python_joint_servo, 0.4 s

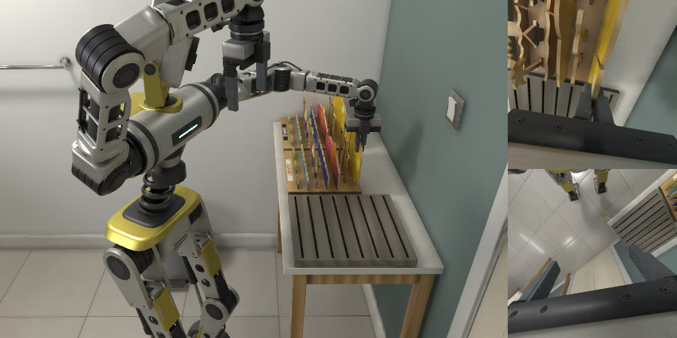R joints 155 11 -102 84 -27 100 -109, 279 1 558, 0 0 -100, 0 100 0, 110. L joints 41 79 -42 76 82 -88 -68, 389 566 170, 0 0 -100, 88 48 0, 5. Torso joints 459. Base. Camera 711 -759 927, -41 74 -54, 88 48 -1
right.servo_j([2.701, 0.198, -1.785, 1.463, -0.480, 1.750, -1.899])
right.gripper.move(0.110)
left.servo_j([0.720, 1.385, -0.728, 1.328, 1.433, -1.540, -1.192])
left.gripper.move(0.005)
torso.move(0.459)
base.move(0.000, 0.000, 0.000)

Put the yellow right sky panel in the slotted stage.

left.servo_j([0.700, 1.379, -0.735, 1.321, 1.434, -1.510, -1.194])
left.gripper.move(0.000)
